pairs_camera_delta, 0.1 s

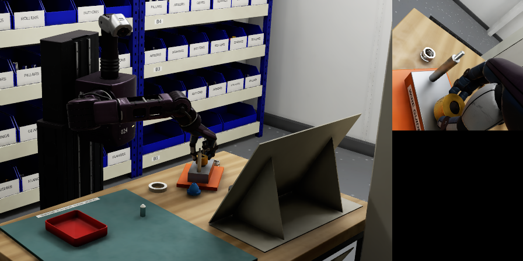R 17 77 1960, -4 95 31, 85 -12 50, 28, tips 15 18 105, 20 58 105, 5 59 105, -8 33 49, -18 33 44. Base. Camera 759, 4 -95 -31

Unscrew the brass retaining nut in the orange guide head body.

position x=+2 y=-1 z=+1 rotation rx=+1.3 ry=-22.1 rz=-7.4 grip=-14 thumb thumb_x=-2 thumb_y=+16 thumb_z=-4 index index_x=-1 index_y=-6 index_z=-1 middle middle_x=+0 middle_y=-8 middle_z=-3 ring ring_x=+0 ring_y=+1 ring_z=-1 little little_x=+0 little_y=+0 little_z=+0 | base forward=+0 left=+0 turn_left=+0.0
